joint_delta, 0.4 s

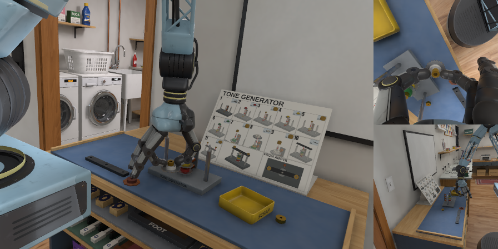R joints 45 26 44 136 -39 31 -113, 498 -53 101, 0 -2 -100, -80 60 -1, 20, tips 0 -23 158, 30 104 172, 0 20 160, -30 98 175. Torso joints 521. Camera -99 -438 411, 84 48 -26, 52 -85 9

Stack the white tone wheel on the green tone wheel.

R504509550392568609443485t500507497i500495502m500491496r500499501
